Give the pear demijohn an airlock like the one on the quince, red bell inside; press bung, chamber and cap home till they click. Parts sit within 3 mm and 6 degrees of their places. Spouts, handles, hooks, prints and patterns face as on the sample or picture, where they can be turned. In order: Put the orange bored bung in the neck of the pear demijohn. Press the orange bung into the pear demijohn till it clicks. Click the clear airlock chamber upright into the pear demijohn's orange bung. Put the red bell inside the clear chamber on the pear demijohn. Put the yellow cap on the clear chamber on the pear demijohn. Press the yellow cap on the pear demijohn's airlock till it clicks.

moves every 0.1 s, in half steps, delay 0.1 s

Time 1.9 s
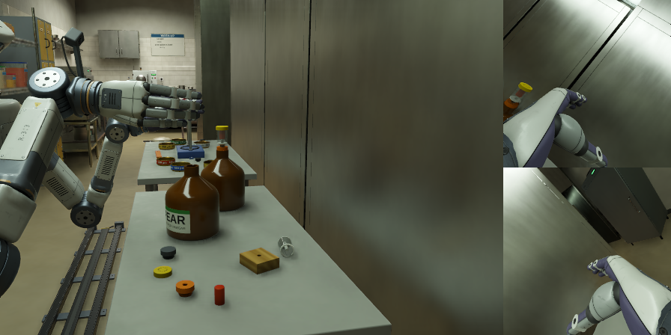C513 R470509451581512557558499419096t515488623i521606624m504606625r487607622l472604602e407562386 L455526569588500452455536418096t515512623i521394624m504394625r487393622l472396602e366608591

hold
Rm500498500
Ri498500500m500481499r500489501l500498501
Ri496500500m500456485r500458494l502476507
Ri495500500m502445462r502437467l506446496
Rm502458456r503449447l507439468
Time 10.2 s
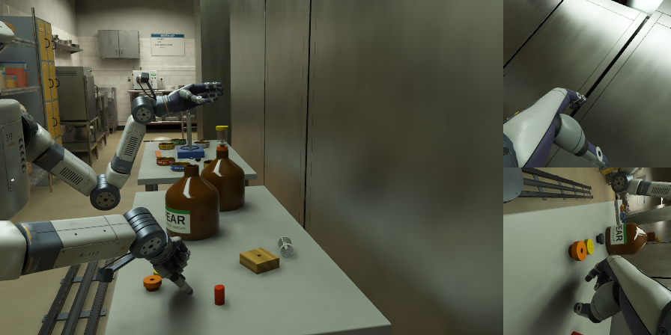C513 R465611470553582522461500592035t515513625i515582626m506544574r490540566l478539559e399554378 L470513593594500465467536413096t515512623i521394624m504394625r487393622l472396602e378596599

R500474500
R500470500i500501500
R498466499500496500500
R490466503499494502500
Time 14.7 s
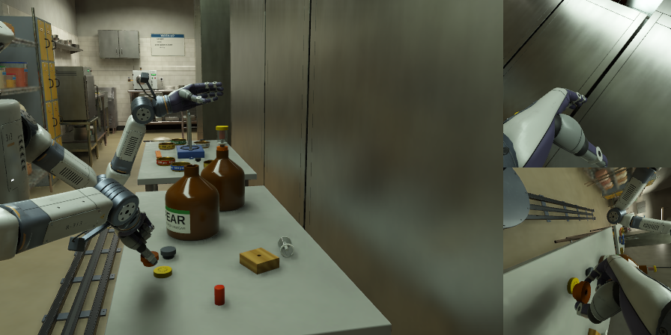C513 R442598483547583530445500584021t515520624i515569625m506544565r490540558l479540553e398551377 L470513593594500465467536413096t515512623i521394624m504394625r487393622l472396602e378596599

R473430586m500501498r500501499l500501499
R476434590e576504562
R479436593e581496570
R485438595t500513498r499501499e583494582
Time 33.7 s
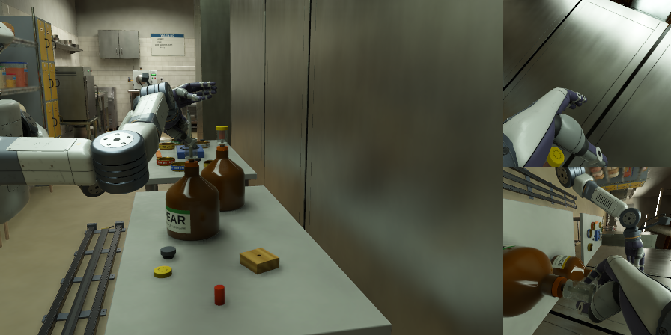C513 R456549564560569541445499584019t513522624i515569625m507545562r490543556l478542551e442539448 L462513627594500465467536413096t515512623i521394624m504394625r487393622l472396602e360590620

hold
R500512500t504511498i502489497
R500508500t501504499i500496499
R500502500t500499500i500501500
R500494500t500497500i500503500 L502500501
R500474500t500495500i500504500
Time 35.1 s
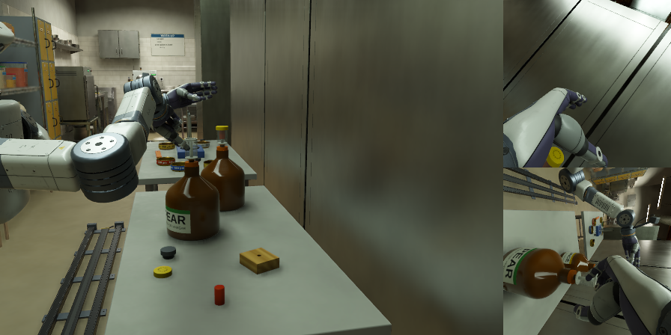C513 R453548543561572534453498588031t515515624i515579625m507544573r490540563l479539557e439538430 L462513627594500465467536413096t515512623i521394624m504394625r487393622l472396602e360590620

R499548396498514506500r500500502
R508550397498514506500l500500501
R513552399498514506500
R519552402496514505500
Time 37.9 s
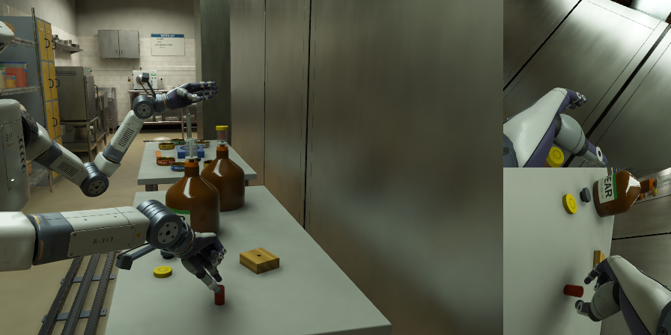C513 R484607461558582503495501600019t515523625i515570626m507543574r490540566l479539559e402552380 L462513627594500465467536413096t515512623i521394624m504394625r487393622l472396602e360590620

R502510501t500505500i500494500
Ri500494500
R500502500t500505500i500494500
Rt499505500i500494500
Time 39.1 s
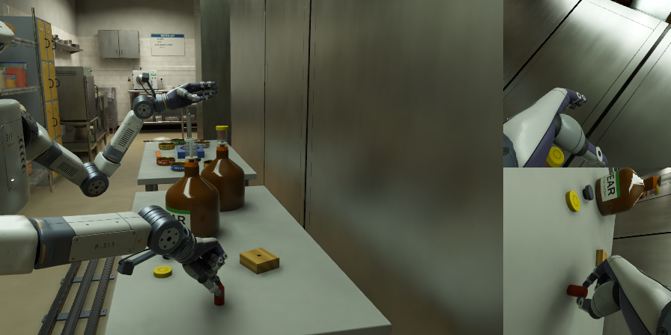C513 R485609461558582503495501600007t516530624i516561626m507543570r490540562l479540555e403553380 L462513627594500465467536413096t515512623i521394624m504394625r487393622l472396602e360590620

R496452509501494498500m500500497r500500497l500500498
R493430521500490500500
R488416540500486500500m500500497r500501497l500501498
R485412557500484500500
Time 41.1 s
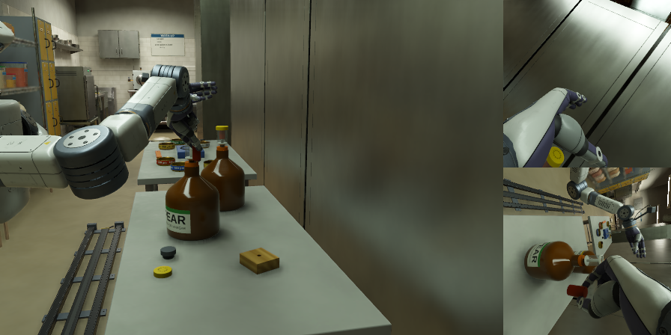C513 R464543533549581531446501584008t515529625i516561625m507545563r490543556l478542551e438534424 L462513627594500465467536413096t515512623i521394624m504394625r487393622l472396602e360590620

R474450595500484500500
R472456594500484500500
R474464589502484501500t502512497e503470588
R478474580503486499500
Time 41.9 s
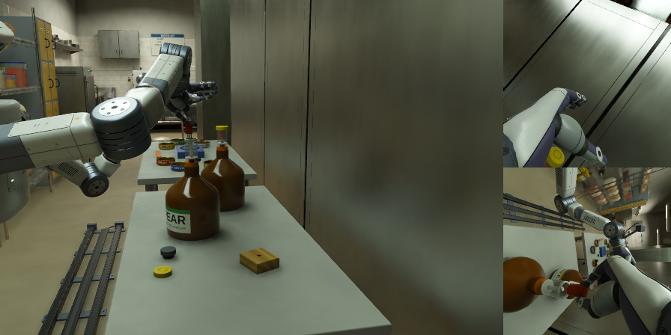C513 R455531563542582539431501573009t516529625i516560625m507545563r490543556l478542551e440524456 L462513627594500465467536413096t515512623i521394624m504394625r487393622l472396602e360590620

R500500500501500498500
R500500500
hold
R504504500498500499500
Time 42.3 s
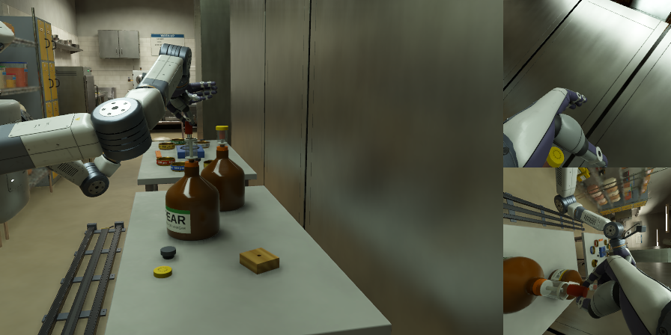C513 R455532564543581539431501573009t516529625i516560625m507545563r490543556l478542551e440524457 L462513627594500465467536413096t515512623i521394624m504394625r487393622l472396602e360590620

R506508502497500497500
R506510502
R503510503499500497500
R502510501
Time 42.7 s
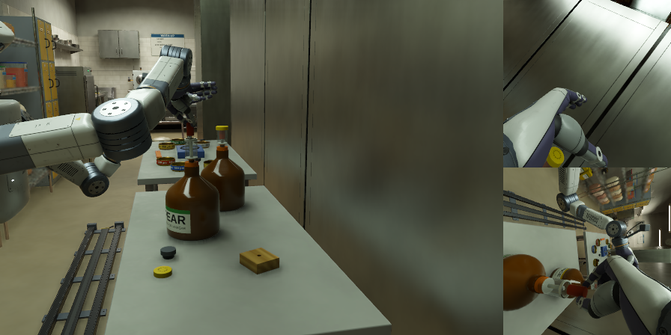C513 R456533564544581538431503573009t516529625i516560625m507545563r490543556l478542551e440524457 L462513627594500465467536413096t515512623i521394624m504394625r487393622l472396602e360590620

R500512500
R500512500
R500510500
R500510500
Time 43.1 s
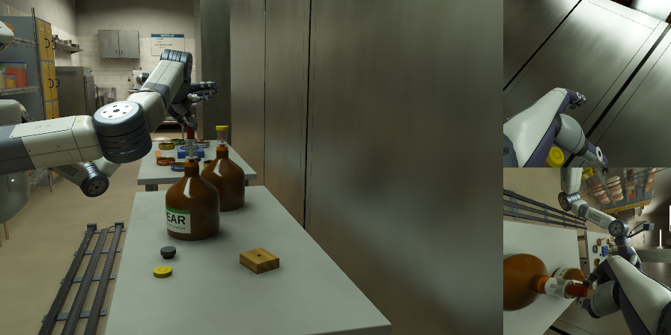C513 R456536564545581538431504573009t516529625i516560625m507545563r490543556l478542551e441526457 L462513627594500465467536413096t515512623i521394624m504394625r487393622l472396602e360590620

R500510500
R500510500
R500510500
R500512500
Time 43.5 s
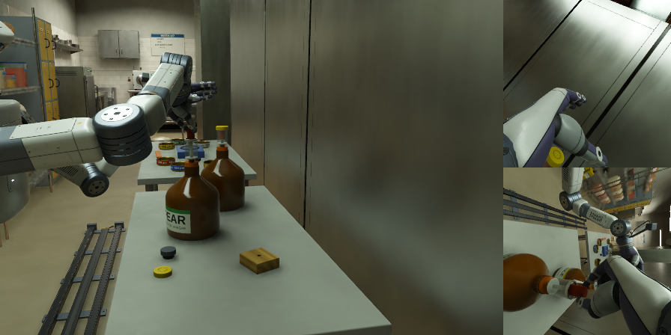C513 R456538564545581538431504573009t516529625i516560625m507545563r490543556l478542551e441527457 L462513627594500465467536413096t515512623i521394624m504394625r487393622l472396602e360590620

R500512500
R500512500
R500512500
R500510500
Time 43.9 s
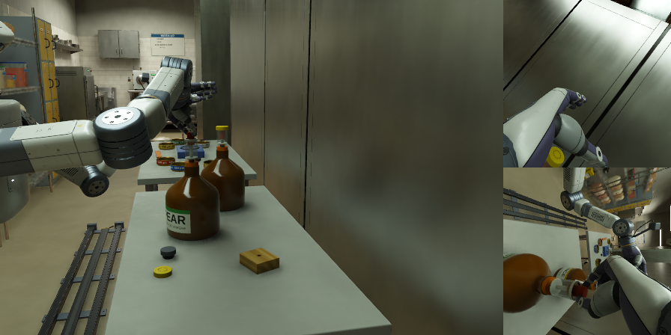C513 R456540564545581538431504573009t516529625i516560625m507545563r490543556l478542551e441529456 L462513627594500465467536413096t515512623i521394624m504394625r487393622l472396602e360590620

R500510500
hold
R500504500
hold
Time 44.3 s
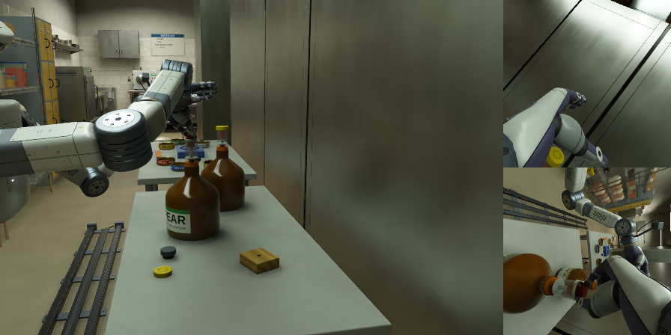C513 R456542564545581538431504573009t516529625i516560625m507545563r490543556l478542551e441530456 L462513627594500465467536413096t515512623i521394624m504394625r487393622l472396602e360590620

hold
R498500499t500507498i500494498
R497498497t500501500i500499500
R493496495t500498500i500502500
R489496489t500496500i500504500
R475512472t500492500i500511500m500500502r500499502l500499501e502504464
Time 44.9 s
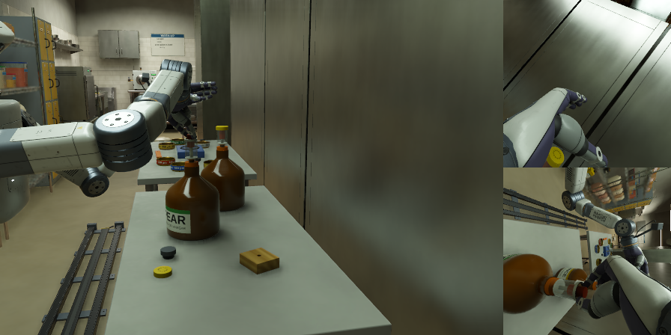C513 R456541563545581538431504573011t516528625i516562626m507545563r490543556l478542551e441530455 L462513627594500465467536413096t515512623i521394624m504394625r487393622l472396602e360590620

R459530453t500480500i500522500m500499505r500498504e502512442
R447548435499500502500t500479500i500525500m500499506r500496505l500498505
R445558428t499484499m499500506r500498506l500499504
R451564426i499508499m499500506r500500504
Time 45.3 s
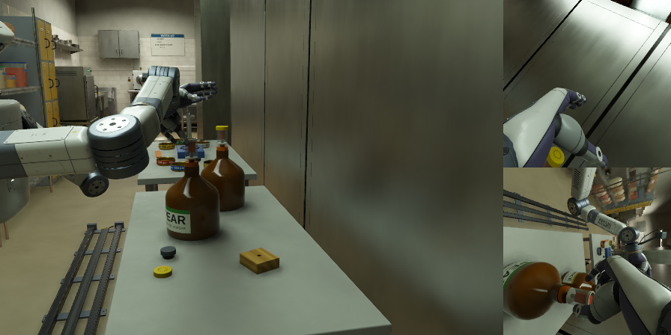C513 R448546555545581538431504573037t516511625i516582626m507544567r490541559l478540553e441532445 L462513627594500465467536413096t515512623i521394624m504394625r487393622l472396602e360590620

R454568423499500502500m500499505r500501503l501499503
R462570419498500504500r500500502l501499503
R471570417m500500502r500500502e473538409
R482572417r500500502l500500502e466538410
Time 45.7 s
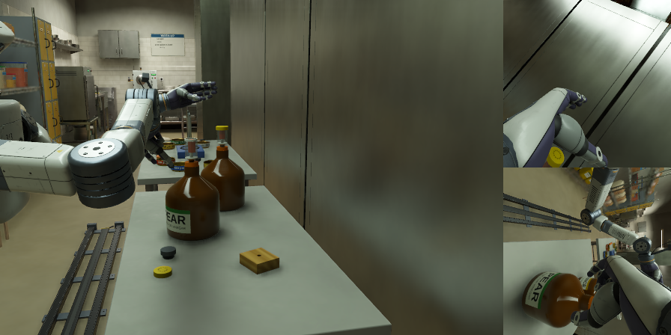C513 R439560539544581538432503573048t515503624i515590625m506543573r490541564l479539558e439541427 L462513627594500465467536413096t515512623i521394624m504394625r487393622l472396602e360590620

R491572416501500503500e456538406
R499574418
R506574416
R514572417499500502500
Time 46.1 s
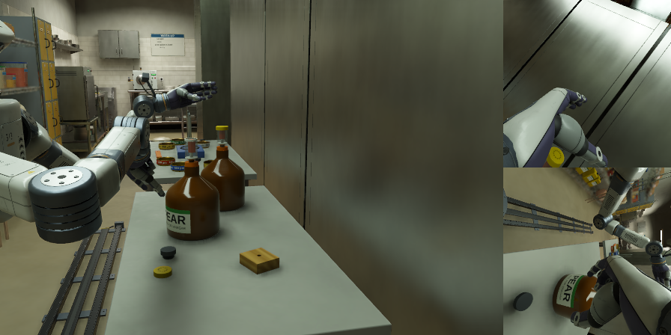C513 R436575522543582538432502573049t515503624i515590625m506544574r490540566l478539560e430549408 L462513627594500465467536413096t515512623i521394624m504394625r487393622l472396602e360590620

R521574418
R528574421499500502500
R531574424
R531570430499500502500
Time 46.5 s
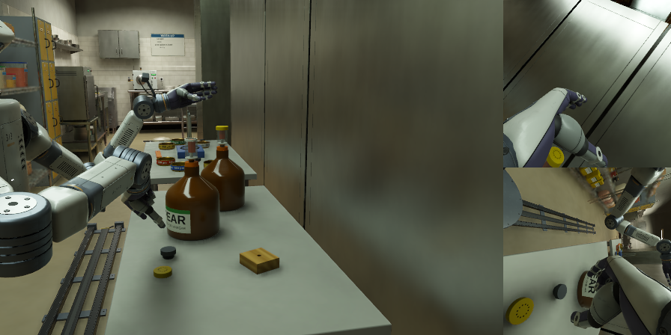C513 R440590506542582538432501573049t515503624i515590625m506544574r490541566l478539560e418554393 L462513627594500465467536413096t515512623i521394624m504394625r487393622l472396602e360590620

R527564444
R520550463499500502500
R511536479
R506518492
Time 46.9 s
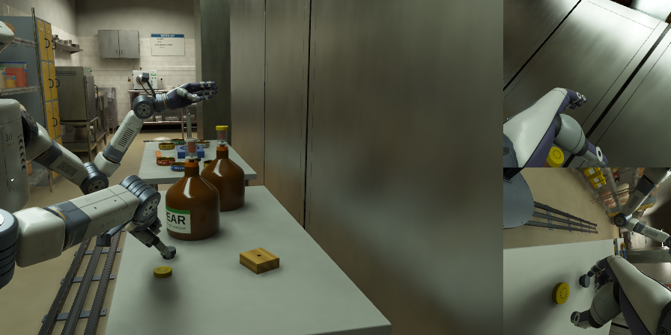C513 R445603494541583538432500573049t515503624i515590625m506544574r490541566l478539560e410557386 L462513627594500465467536413096t515512623i521394624m504394625r487393622l472396602e360590620

hold
hold
R500500500
R500502500t500507500i500493500
R501510503e504498502
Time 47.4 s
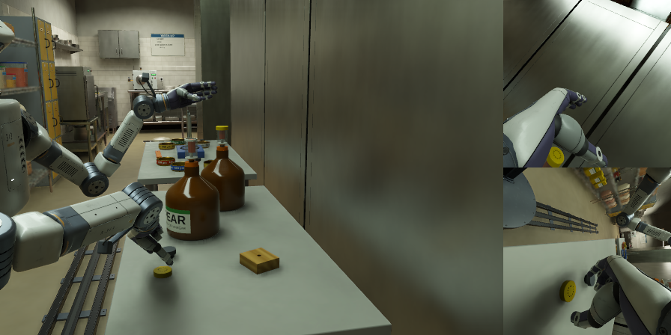C513 R446605493541583538432500573049t515503624i515590625m506544574r490541566l478539560e409557386 L462513627594500465467536413096t515512623i521394624m504394625r487393622l472396602e360590620

R503522503i500493500e505502504
R505530504t500505500i500494500
R503536503t500505500i500494500
R502534505i500495500
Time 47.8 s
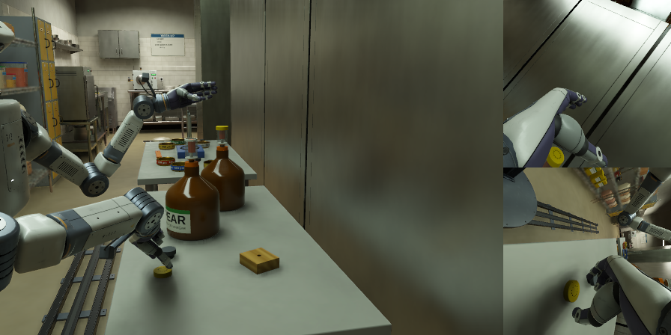C513 R447609493541583538432500573038t515510624i515582625m506544574r490541566l478539560e410558387 L462513627594500465467536413096t515512623i521394624m504394625r487393622l472396602e360590620

R503526503t500504500i500495500
R503518503t500503500i500495500
R502512501t500504500
Rt500504500i500496500
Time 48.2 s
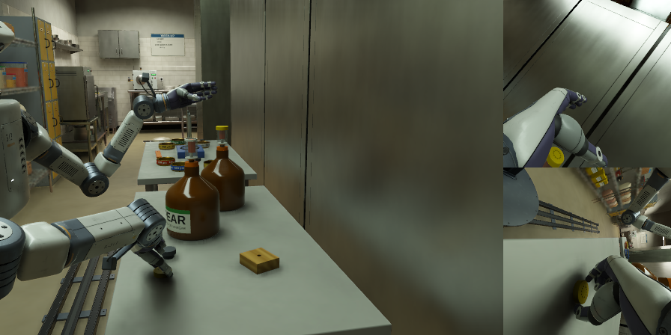C513 R447615494541583538432500573029t515515624i515575625m506544574r490541566l478539560e410561388 L462513627594500465467536413096t515512623i521394624m504394625r487393622l472396602e360590620

Rt500504500i500496500
Rt501501500i501498500
Rt501505499i501494499m500500498r500500498l501501499
Rt501510499i501490498m500500497r500500497l501500497
Rt501511499i501489498m500500497
R500500500t500512498i501489498m500500497r500500497l501500497
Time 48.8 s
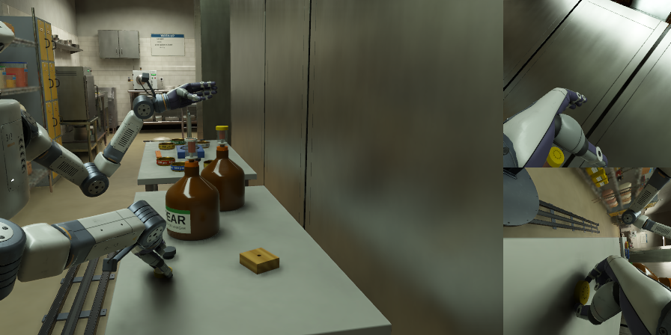C513 R447615494541583538432500573026t515518624i515573625m506544573r490541564l479539558e410561388 L462513627594500465467536413096t515512623i521394624m504394625r487393622l472396602e360590620

R500492500m500500497r500500497l501500497
R501478503t501511498m500500497
R501450509i501489498m500500497r500500497l500500498
R502426516
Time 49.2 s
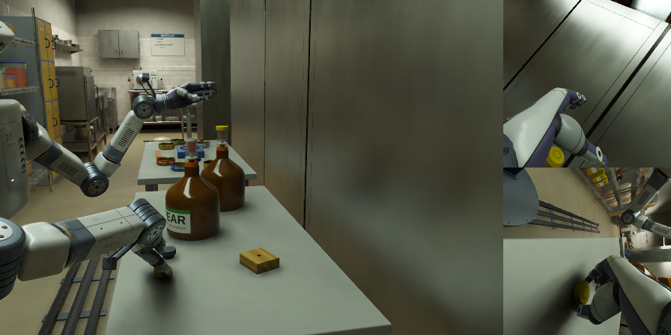C513 R447613494541583538432500573025t515518624i515573625m506544569r490540561l480539555e411560388 L462513627594500465467536413096t515512623i521394624m504394625r487393622l472396602e360590620

R503408529m500500497r500501497l500501498
R505400541e537468526
R507398552m500500497l500501498
R507402557r499501498
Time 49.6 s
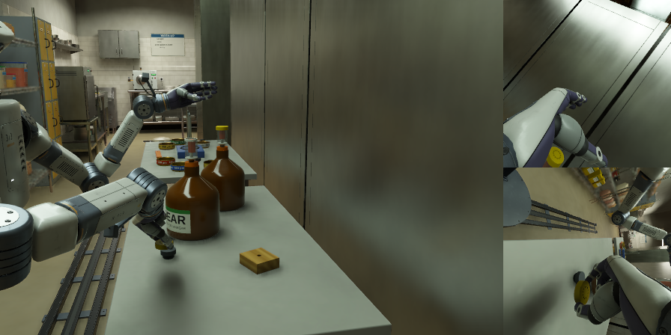C513 R448596499541583538432500573025t515518624i515573625m506544565r491541558l479540553e415556391 L462513627594500465467536413096t515512623i521394624m504394625r487393622l472396602e360590620

R506404563
R508406566502500501500m500501499r499501499l500501499
R509408568e551464566
R510410571e548454567
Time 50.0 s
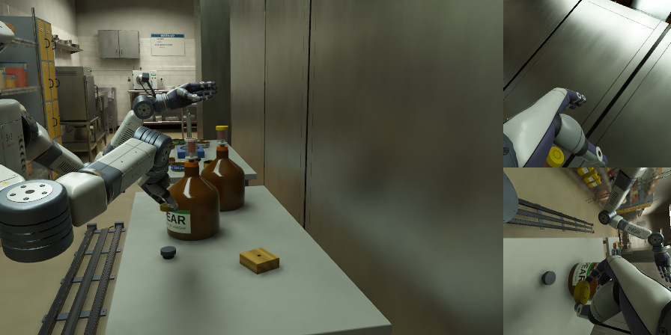C513 R449576512541583538432500573025t515518624i515573625m506544563r490542556l479541551e425550402 L462513627594500465467536413096t515512623i521394624m504394625r487393622l472396602e360590620

R509412573
R508414575
R509416577
R510418580
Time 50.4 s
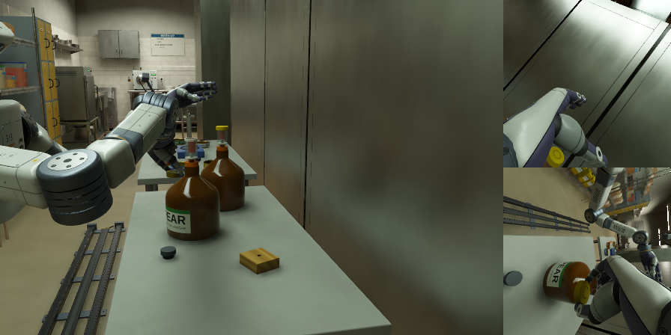C513 R451558526540583538431500573025t515518624i515573625m506545563r490542556l478541551e435541417 L462513627594500465467536413096t515512623i521394624m504394625r487393622l472396602e360590620

R510422582
R511424584
R511430589e510448591
R510440591e504450595
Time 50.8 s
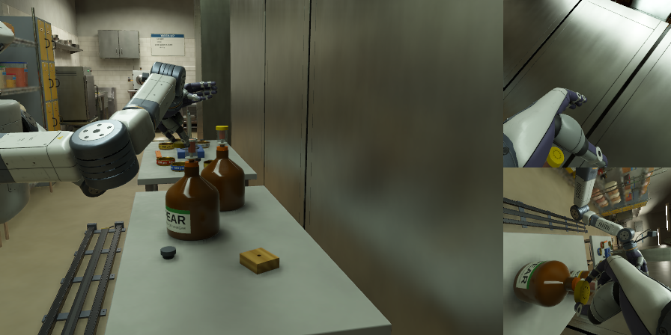C513 R453542543540583538431500573025t515518624i515573625m506545563r490542556l478541551e440531435 L462513627594500465467536413096t515512623i521394624m504394625r487393622l472396602e360590620

R509462588e499464586
R509490577e497484575
R509514551
R505524524
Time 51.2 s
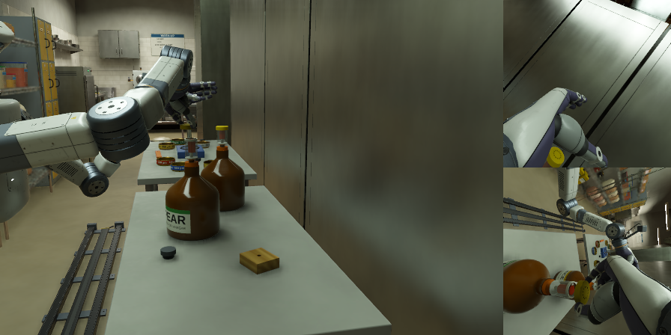C513 R455534561540583538431500573025t515518624i515573625m506545563r490542556l478541551e441523454 L462513627594500465467536413096t515512623i521394624m504394625r487393622l472396602e360590619

R502520505
hold
hold
hold
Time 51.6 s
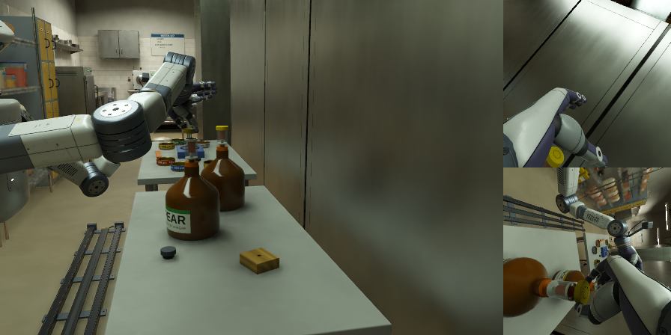C513 R456537564541583539432500573025t515518624i515573625m506545563r490542556l478541551e441525456 L462513627594500465467536413096t515512623i521394624m504394625r487393622l472396602e360590619

R500502500
R501508498
R501512498
R501512498
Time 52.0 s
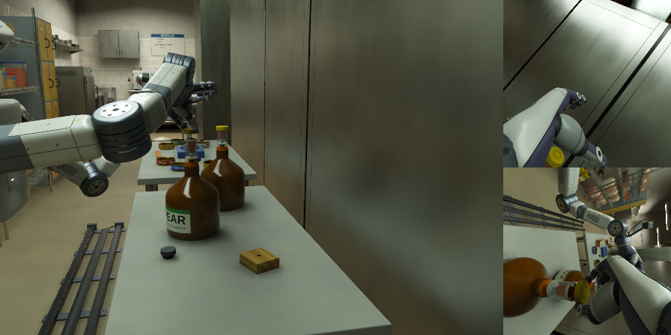C513 R456538564541583539432500573025t515518624i515573625m506545563r490542556l478541551e441526456 L462513627594500465467536413096t515512623i521394624m504394625r487393622l472396602e360590620

R500512500
R500512500
R500514500
R500512500
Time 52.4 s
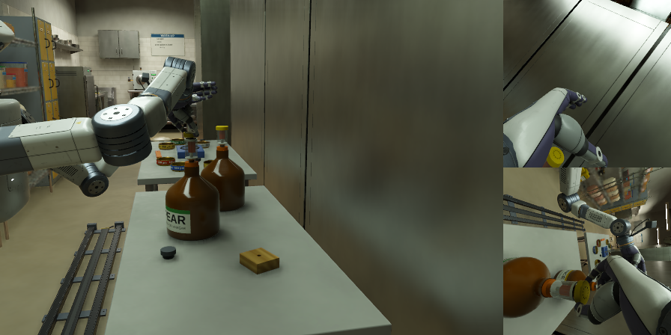C513 R456540564541583539432500573025t515518624i515573625m506545563r490542556l478541551e441527455 L462513627594500465467536413096t515512623i521394624m504394625r487393622l472396602e360590620

R500512500
R500512500
R500512500
R500510500
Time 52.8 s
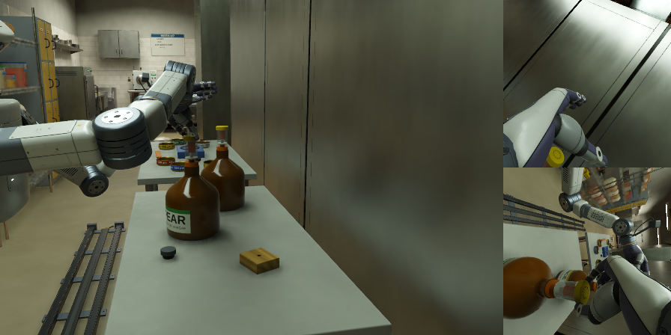C513 R456543564541583539432500573025t515518624i515573625m506545563r490542556l478541551e441529455 L462513627594500465467536413096t515512623i521394624m504394625r487393622l472396602e360590620

hold
hold
hold
R500502500t500507499i501493499
R500498500t500501500i500499500
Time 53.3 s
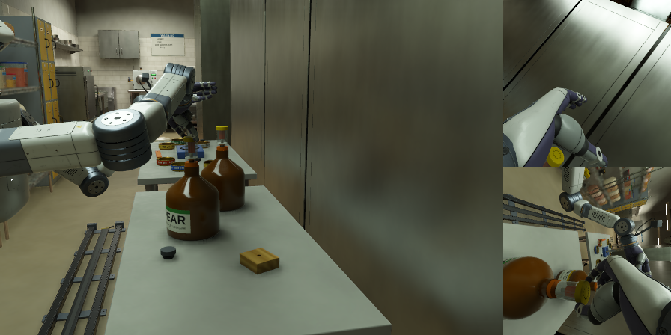C513 R456544564541583539432500573025t514518624i514573625m506545563r490542556l478541551e441529455 L462513627594500465467536413096t515512623i521394624m504394625r487393622l472396602e360590620

R500486500t500498500i500502500
R500476500t500497500i500502500
R500474500
R500480500i500501500
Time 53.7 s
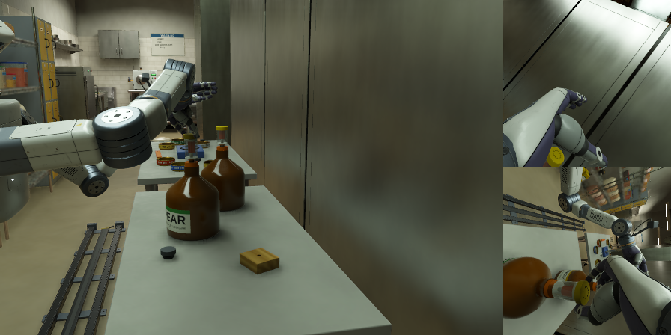C513 R456541564541583539432500573029t514516624i514575625m506545563r490542556l478541551e441528455 L462513627594500465467536413096t515512623i521394624m504394625r487393622l472396602e360590620

Rt501500500i500502500m500499504r500499502l500499502
Rm500498507r500498506l500498505
Rm500498508r500499506l500499504
Ri501501500m500500506
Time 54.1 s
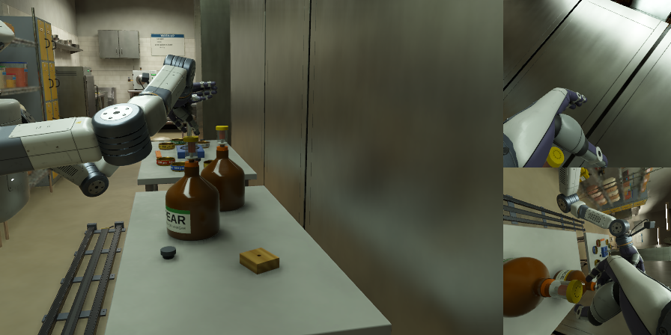C513 R456539564541583539432500573030t514515624i514577625m506543568r490540560l478540554e441527456 L462513627594500465467536413096t515512623i521394624m504394625r487393622l472396602e360590620

Rt501505500i501495500m500501505r500500505l501499505
R502502501i500496500
R504504500i500496500
Rt500504500i500496500
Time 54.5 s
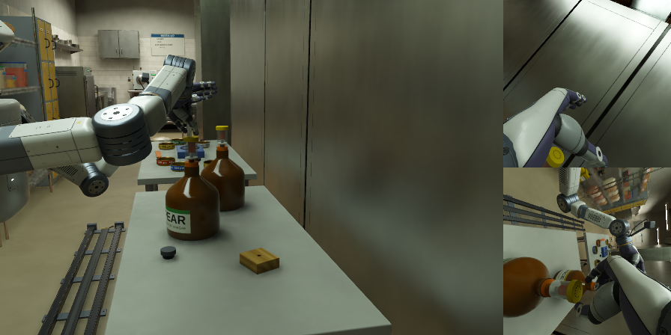C513 R456539564541583539432500573024t515519624i515573625m506544574r490540566l479539559e441527456 L462513627594500465467536413096t515512623i521394624m504394625r487393622l472396602e360590620

R503502499
Rt500503500i500496500
R503502499t500503500i500496500
Rt500503500i500496500
